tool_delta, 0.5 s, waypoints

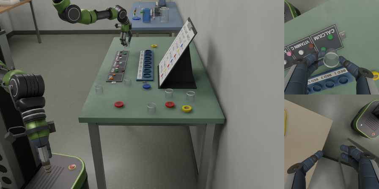R -302 558 583, 0 100 0, -42 1 91, 44, tips 0 -31 146, 12 30 147, -12 30 147. L -118 577 1754, 0 100 0, 50 0 86, 29, tips 0 24 145, 12 -22 146, -12 -22 146. Base. Camera 655, -1 49 87, 100 2 0

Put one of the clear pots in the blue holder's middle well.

R500500500500500500501t500500500i500501500m500501500 L324416499500499539485t500493498i500506498m500506498
